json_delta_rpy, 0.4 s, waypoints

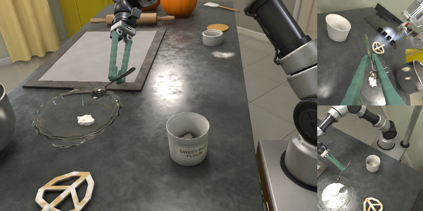R 560 -74 159, 0 83 -56, 62 44 65, 7. Camera 334 570 520, 15 -81 -57, -99 -13 -7

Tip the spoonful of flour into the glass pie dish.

{"arm": {"position": {"x": -53.4, "y": -22.9, "z": -7.8}, "rotation": {"roll": -15.8, "pitch": -5.5, "yaw": 5.2}, "grip": 0.00}}
